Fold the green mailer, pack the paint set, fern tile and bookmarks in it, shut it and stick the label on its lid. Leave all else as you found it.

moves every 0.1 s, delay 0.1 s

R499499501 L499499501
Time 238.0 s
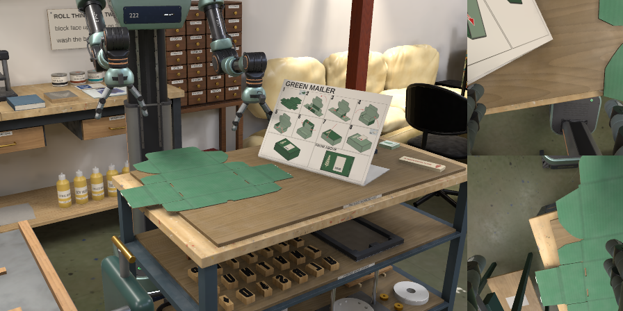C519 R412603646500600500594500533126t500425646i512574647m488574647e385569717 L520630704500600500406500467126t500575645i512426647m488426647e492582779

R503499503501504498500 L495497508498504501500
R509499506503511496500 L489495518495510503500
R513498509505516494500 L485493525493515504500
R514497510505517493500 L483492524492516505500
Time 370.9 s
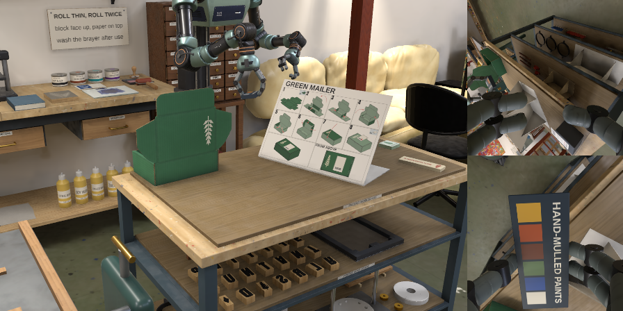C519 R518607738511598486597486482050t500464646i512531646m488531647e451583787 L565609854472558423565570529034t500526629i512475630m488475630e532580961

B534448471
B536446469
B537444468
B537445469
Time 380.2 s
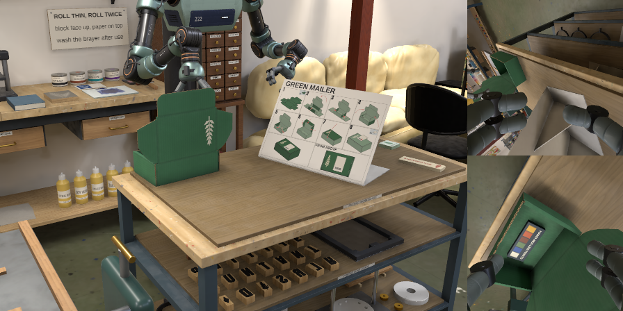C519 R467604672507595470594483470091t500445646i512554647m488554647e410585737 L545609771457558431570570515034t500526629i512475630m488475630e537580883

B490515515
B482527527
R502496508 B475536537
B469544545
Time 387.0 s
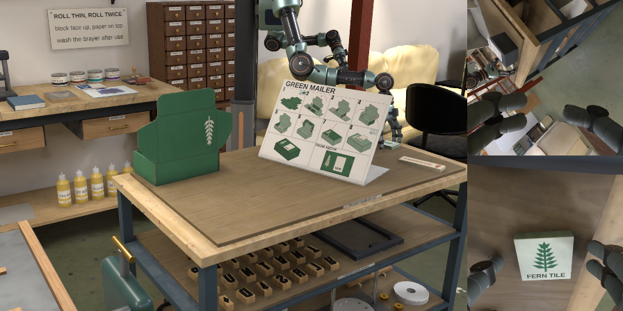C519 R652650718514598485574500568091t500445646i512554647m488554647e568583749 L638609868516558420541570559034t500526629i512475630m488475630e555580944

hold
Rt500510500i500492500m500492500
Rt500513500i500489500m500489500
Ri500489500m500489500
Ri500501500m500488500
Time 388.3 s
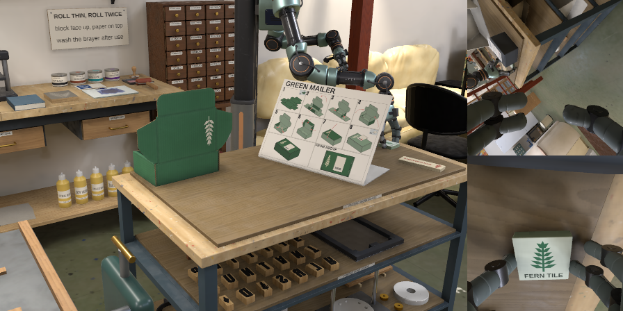C519 R652650718514598485574500568062t500462645i512550647m488533646e568583749 L638609868516558420541570559034t500526629i512475630m488475630e555580944

R498495499t500510499i500490500m500489498
R498488499t500510499m500488498
R498474499
R499457500t500511499i500494500m500486498
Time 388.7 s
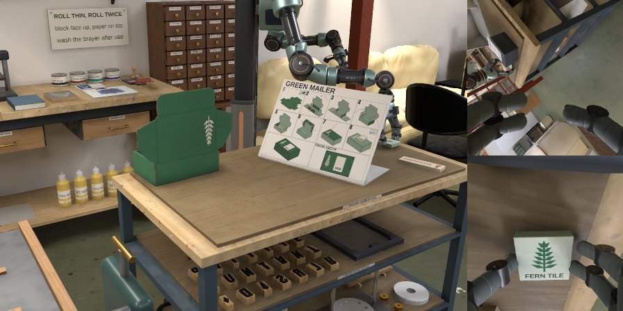C519 R652647718514598485574500568057t500463645i512541647m488533647e567583748 L638609868516558420541570559034t500526629i512475630m488475630e555580944

R499445501t500511498
R499442501
R499455501500501500500
R499476500
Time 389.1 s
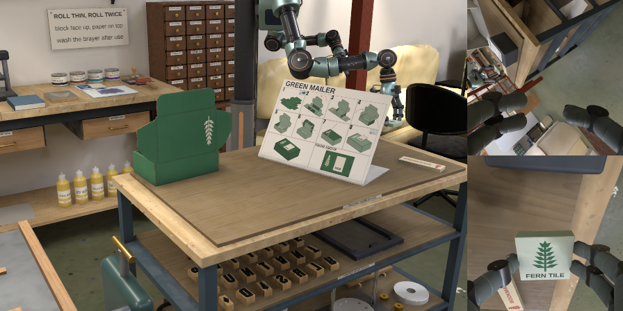C519 R652625718514598485574500568054t500464645i512537647m488534647e566579742 L638609868516558420541570559034t500526629i512475630m488475630e555580944

Rt500509499m500484497
hold
hold
hold
R497484484496501500500
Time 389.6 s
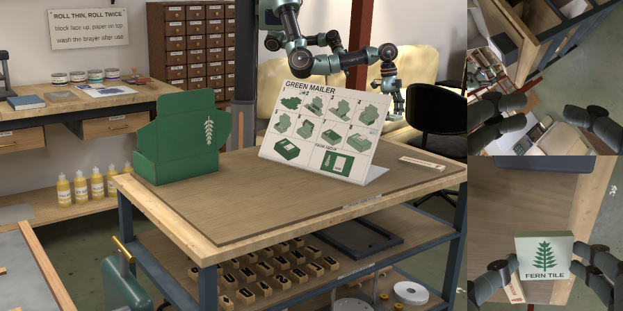C519 R652623718514598485574500567054t500464646i512537647m488534647e566578740 L638609868516558420541570559034t500526629i512475630m488475630e555580944

R495469467492503500500
R494461459490504499500
R492462461491504499500
R491459461490504500500
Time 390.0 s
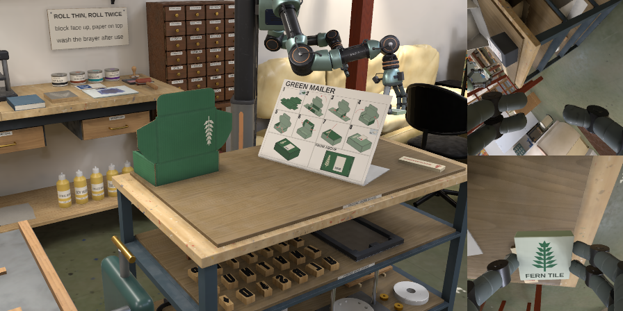C519 R651613707514596476576505564054t500464646i512537647m488534647e565573733 L638609868516558420541570559034t500526629i512475630m488475630e555580944

R491457463490504500500
R490455466490505499500
R489455468490505499500
R488455470490505500500
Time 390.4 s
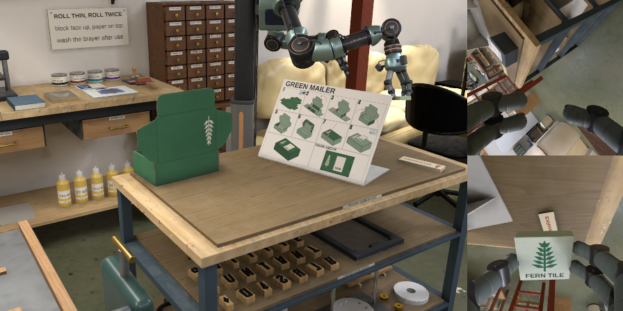C519 R647596691513592462580513558054t500464646i512537647m488534647e564563723 L638609868516558420541570559034t500526629i512475630m488475630e555580944

R487454471490505500500
R487453473490505499500
R487455476491504499500
R491472487494503500500
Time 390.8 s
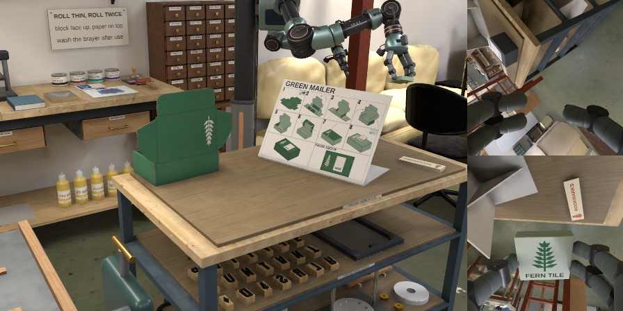C519 R643576677510585448584520550054t500464646i512537647m488534647e562552715 L638609868516558420541570559034t500526629i512475630m488475630e555580944

R495488496
hold
hold
hold
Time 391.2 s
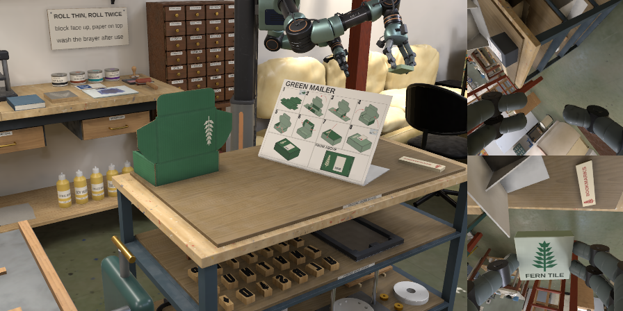C519 R640569674509582444586523546054t500464646i512537647m488534647e561549713 L638609868516558420541570559034t500526629i512475630m488475630e555580944

hold
B500500498
B500498491
B501496481
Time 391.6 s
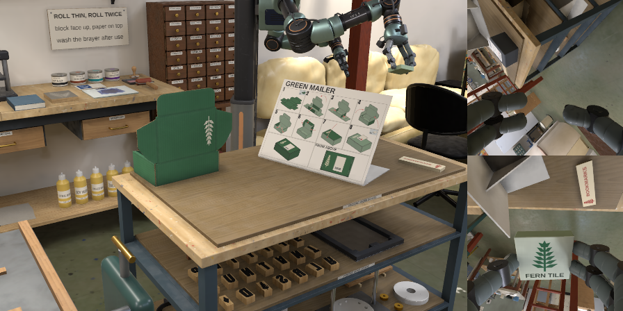C519 R640569673508582444586523546054t500464646i512537647m488534647e561549713 L638609867516558420541570559034t500526629i512475630m488475630e555580944

B501495471
B501493462
B501491452
B501489445
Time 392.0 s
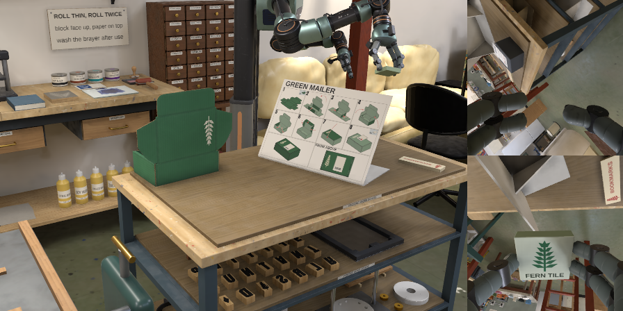C519 R624569663503582443590523538054t500464646i512537647m488534647e550549710 L640609856508558419546570555034t500526629i512475630m488475630e563580941

R498499500 B501488436
B501487432
B501486426
B501486422
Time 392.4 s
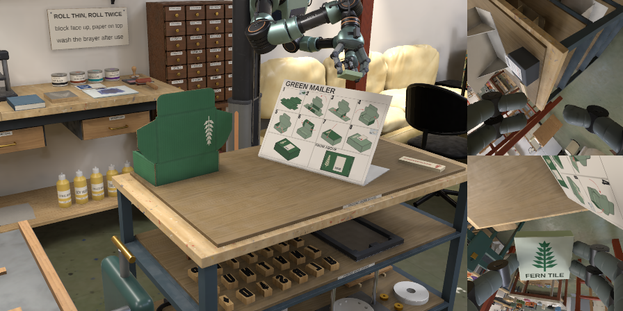C519 R587569645493582444595523521054t500464646i512537647m488534647e526549706 L639609832493558419556570545034t500526629i512475630m488475630e579580931

B501485416
B501485416
B501484418
B502484418
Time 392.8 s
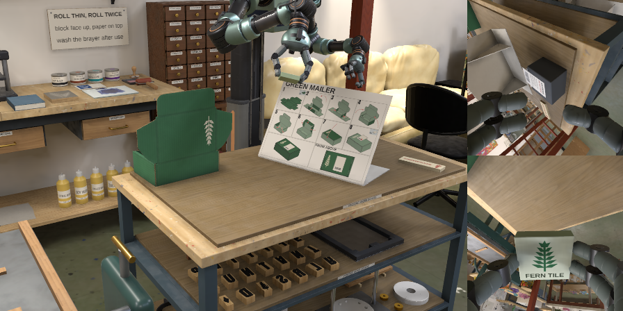C519 R538570634479582447597523498054t500464646i512537647m488534647e492549707 L633609803474558423565570531034t500526629i512475630m488475630e597580914

B502485418
B501486421
B501486426
B501487433
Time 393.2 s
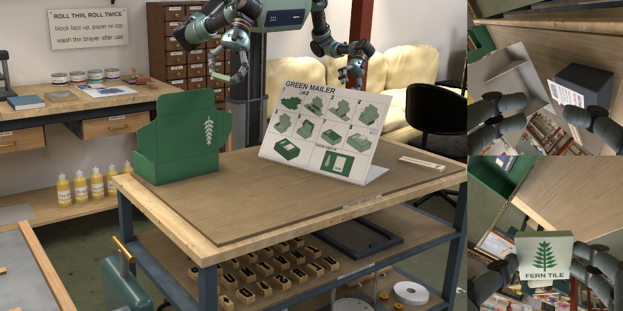C519 R488570634468582453594523475054t500464646i512537647m488534647e461549716 L620609777457558431570570515034t500526629i512475630m488475630e611580892

B501489439
B501491448
B501492455
B501493466
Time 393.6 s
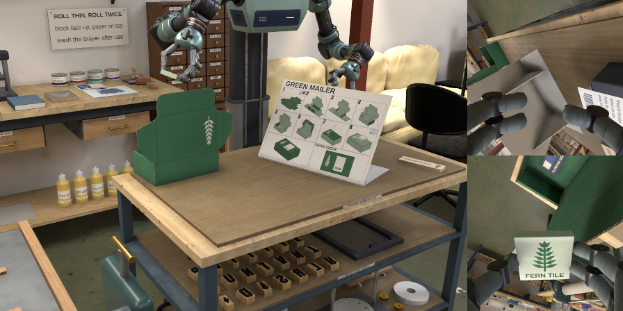C519 R452570642460582459589523459054t500464646i512537647m488534647e438549728 L606609760446558440572569502034t500526629i512475630m488475630e618580874

B500495475
B500497485
hold
hold
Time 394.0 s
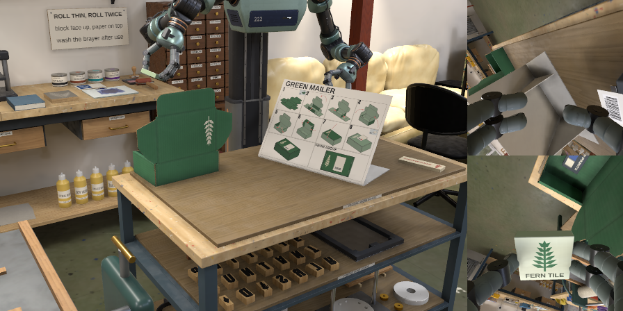C519 R439570646458582462586523454054t500464646i512537647m488534647e429549734 L601609754442558443572569498034t500526629i512475630m488475630e620580866

hold
hold
hold
hold
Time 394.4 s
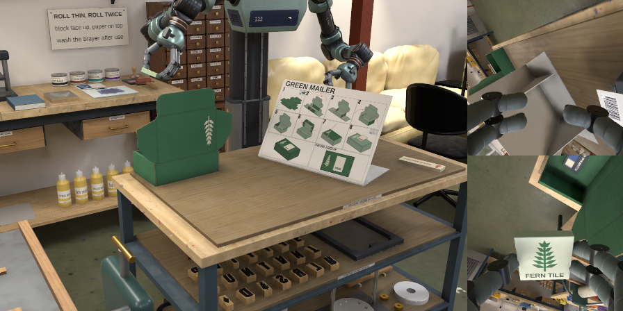C519 R440569646458582462586523454054t500464646i512537647m488534647e429549734 L601609755442558443572570498034t500526629i512475630m488475630e620580866

R504519502501506495500
R510539503502511491500
R513549503503513489500
R513549503503513489500
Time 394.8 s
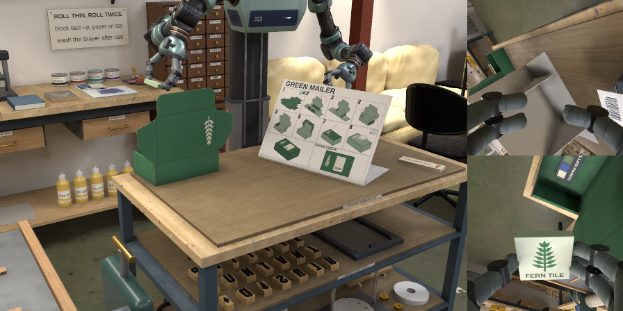C519 R442580647461586468582517446054t500464646i512537647m488534647e433553734 L601609755442558443572570498034t500526629i512475630m488475630e620580866

R512548503503514489500
R511548503503514489500
R511548503503513489500
R512548503503513488500
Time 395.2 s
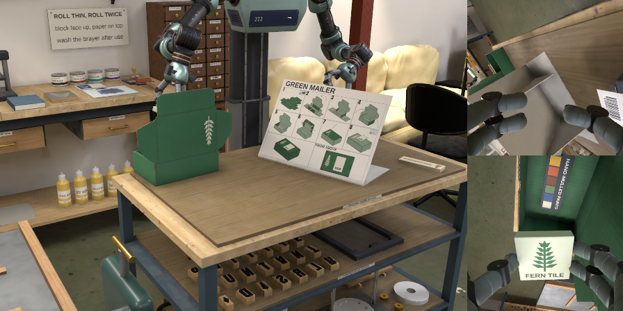C519 R448602648470593479572508431054t500464646i512537647m488534647e441562734 L601609755442558443572570498034t500526629i512475630m488475630e620580866

R512548503502513488500
R511544503502513490500
R507529503502508493500
R503510502
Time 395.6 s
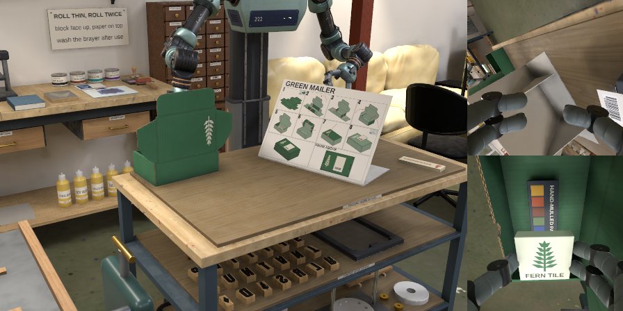C519 R453621649482598488558501419054t500464646i512537647m488534647e448567734 L601609755442558443572570498034t500526629i512475630m488475630e620580866

R500498501499500500500
hold
hold
hold
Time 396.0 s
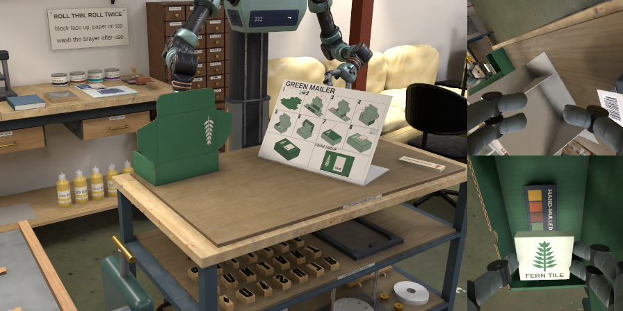C519 R453622649483598488558500418054t500464646i512537647m488534647e449567734 L601609755442558443572570498034t500526629i512475630m488475630e620580866

R500499501
R500506501
R501519500
R501529500
R501533500
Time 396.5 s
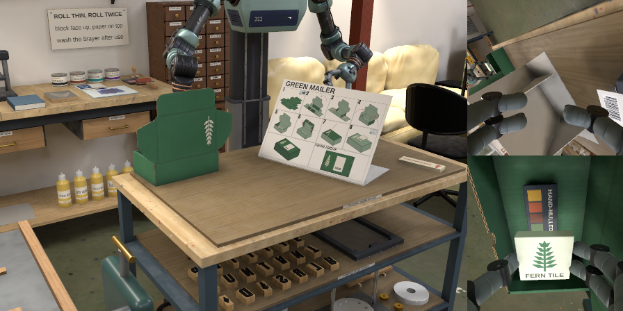C519 R453626649483598488558500418054t500464646i512537647m488534647e450568734 L601609755442558443572570498034t500526629i512475630m488475630e620580866

R500533500
R500532501
R501527502
R500516501
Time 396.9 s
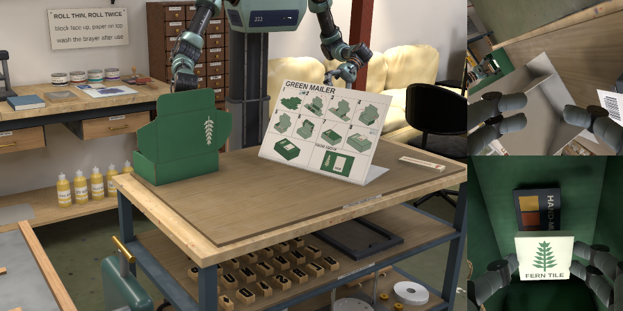C519 R453640648483598488558500418054t500464646i512537647m488534647e456571734 L601609755442558443572570498034t500526629i512475630m488475630e620580866

R500506501
R500502501
hold
hold
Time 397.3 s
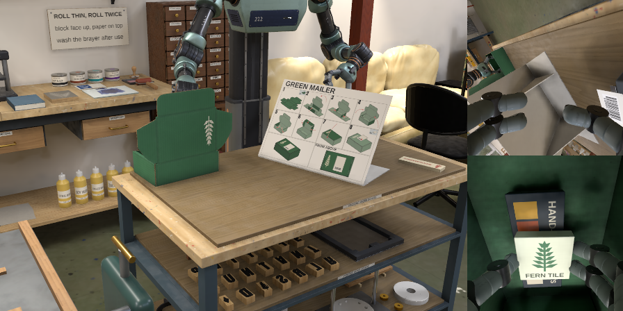C519 R453645648483598488558500418054t500464646i512537647m488533647e458571733 L601609755442558443572570498034t500526629i512475630m488475630e620580866

R500500501t500508499m500488498
Rt500503500m500496500
Rt500499500i500501500m500501500
Rt500498500i500503500m500502500
Rt500497500i500504500m500503500
Rt500496500i500505500m500504500
Rt500494500i500505500m500508500
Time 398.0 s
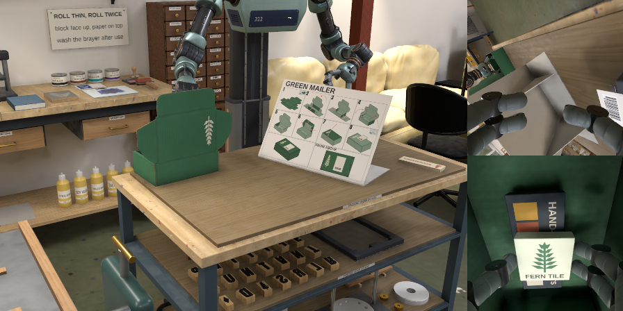C519 R453646648483598488558500418059t500461646i512539647m488536647e458571733 L601609755442558443572570498034t500526629i512475630m488475630e620580866

Ri500503500
Rm500504500
Rt500499500m500501499
R500497501
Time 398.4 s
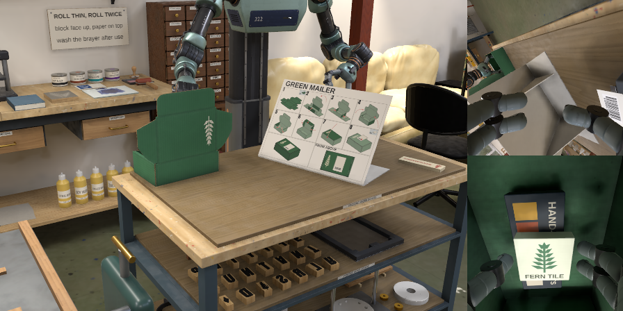C519 R453646648483598488558500418070t500456646i512543647m488543647e458571733 L601609755442558443572570498034t500526629i512475630m488475630e620580866

R500489501
R500479501
R499467501
R500459502
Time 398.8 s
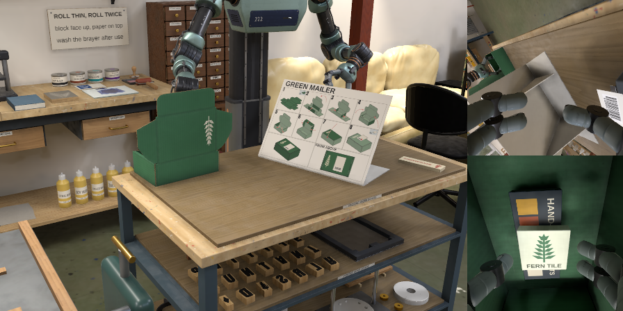C519 R453640648483598488558500418070t500456646i512543647m488543646e456571734 L601609755442558443572570498034t500526629i512475630m488475630e620580866

R500456502
R500458501
R500473501
hold
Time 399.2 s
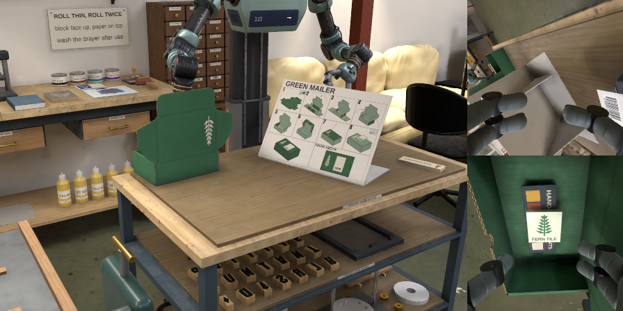C519 R453623648483598487558500418070t500456646i512543647m488543646e450568734 L601609755442558443572570498034t500526629i512475630m488475630e620580866

hold
hold
R500499501
R500498501
Re499504498 L500498502e505504500
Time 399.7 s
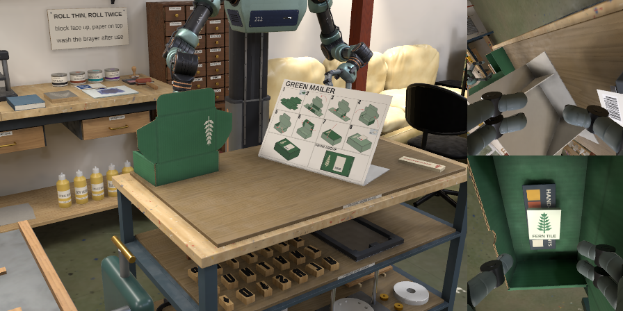C519 R453622648483598488558500418070t500456646i512543647m488543646e449567734 L601609755442558443572570498034t500526629i512475630m488475630e620580866

Re497508498 Le510507500
Re496511498 Le513510500
Re496512497 Le514510500
Re495513497 Le516511500
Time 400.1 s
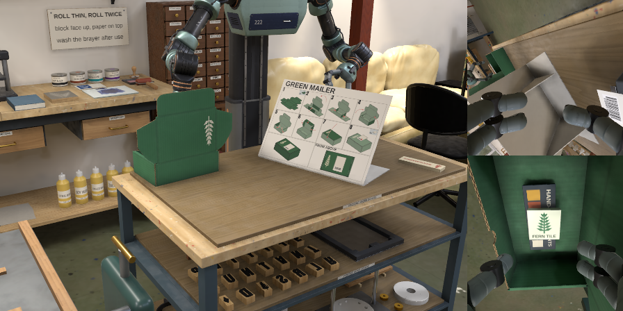C519 R453622648483598488558500419070t500456646i512543647m488543646e448570734 L601609755442558443572570498034t500526629i512475630m488475630e623582866

Re496513496 L500499501e517510499
Re496513496 Le517510499
Re497512496 Le517508499
R500499501e498510497 L500499501e514506499
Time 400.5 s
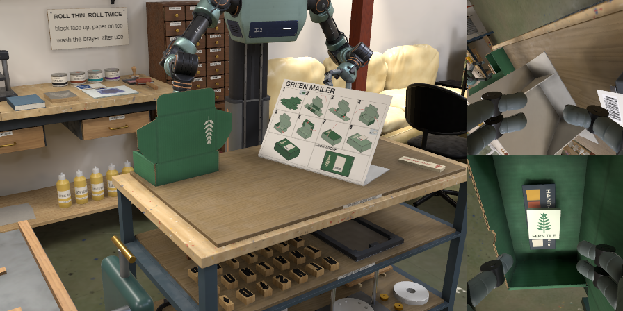C519 R453622648483598488558500418070t500456646i512543647m488543646e446576733 L601609755442558443572570498034t500526629i512475630m488475630e630586867

Re499508497 L500500501e510505499
Le507504499
hold
hold
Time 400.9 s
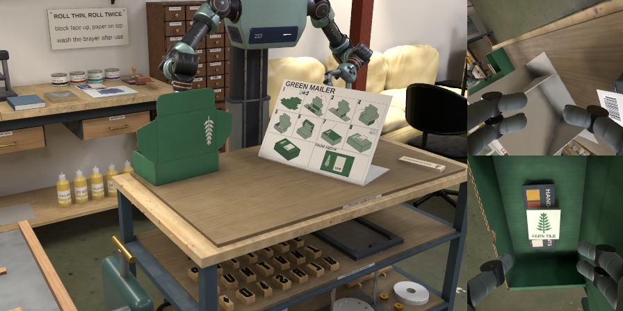C519 R453622648483598488558500418070t500456646i512543647m488543646e445580732 L601609755442558443572570498034t500526629i512475630m488475630e635588866

hold
hold
R492488495497506500500t500497500i500504500m500504500
R484475489493513500500
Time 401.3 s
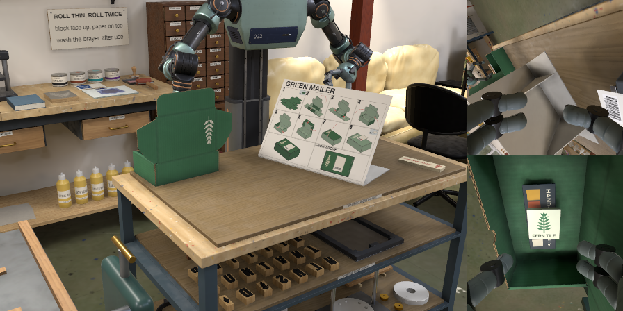C519 R453622648483598488557500418070t500456646i512543647m488543646e445580732 L601609755442558443572570498034t500526629i512475630m488475630e635588866

R481468486491517500500i500503500m500503500
R481468487491517500500
R481468488491517500500
R480467489491517500500
